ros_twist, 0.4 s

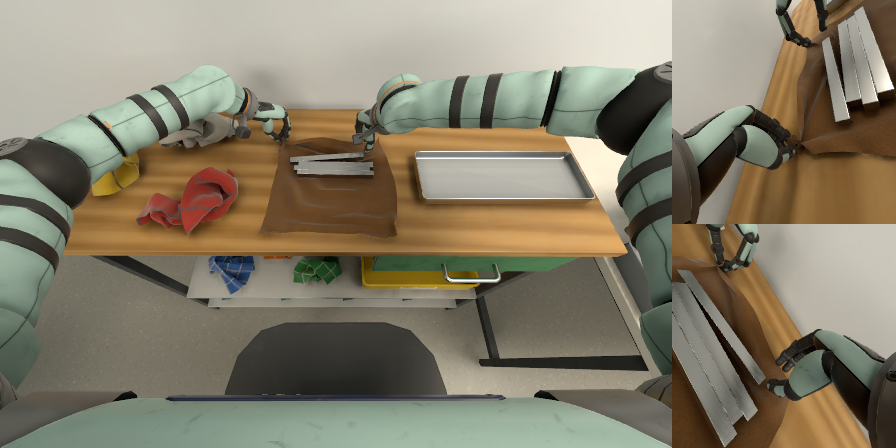R 592 -69 887, 1 0 -100, 95 31 1, 21, tips 13 23 104, 18 56 105, 3 57 105. L 631 141 867, 2 -2 -100, -63 78 -3, 0, tips 13 -37 102, 19 -47 105, 4 -45 103. Base. Head 0 55. Camera 127 0 1353, 47 0 -88, 0 -100 0

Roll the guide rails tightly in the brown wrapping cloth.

right_twist: {linear: {x: -0.020, y: 0.031, z: -0.016}, angular: {x: 0.00, y: 0.00, z: -0.50}}
right_gripper: {position: 0.023}
right_thumb: {thumb_x: 0.000, thumb_y: 0.000, thumb_z: 0.000}
right_index: {index_x: 0.000, index_y: 0.000, index_z: 0.000}
right_middle: {middle_x: 0.000, middle_y: 0.000, middle_z: 0.000}
left_twist: {linear: {x: 0.000, y: 0.001, z: 0.000}, angular: {x: 0.00, y: 0.00, z: 0.00}}
left_gripper: {position: 0.000}
left_thumb: {thumb_x: 0.000, thumb_y: 0.000, thumb_z: 0.000}
left_index: {index_x: 0.000, index_y: 0.000, index_z: 0.000}
left_middle: {middle_x: 0.000, middle_y: 0.000, middle_z: 0.000}
cmd_vel: {linear: {x: 0.000, y: 0.000}, angular: {z: 0.000}}
head: {pan: 0.00, tilt: 0.00}
